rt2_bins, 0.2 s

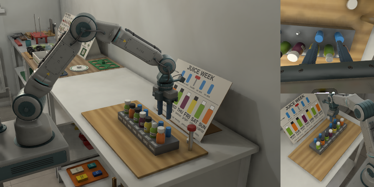R 571 -215 982, 1 0 -100, 15 -99 0, 44. Base. Camera -107 -1207 1576, 45 80 -38, 87 -49 1

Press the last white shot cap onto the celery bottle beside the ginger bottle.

0 151 110 118 127 129 154 153 128 128 128
